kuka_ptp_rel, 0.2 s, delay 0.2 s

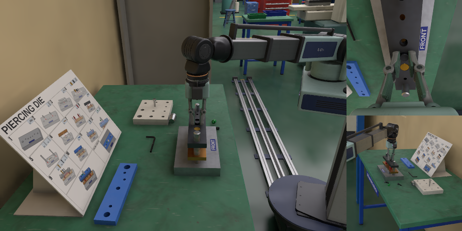R joints -57 99 140 142 0 -99 127, 445 617 130, 0 0 -100, -94 -34 0, 15. Torso joints 614. Base. Camera 175 1352 556, 39 -80 -46, -91 -42 -4

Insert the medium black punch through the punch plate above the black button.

GRIP(30.5)
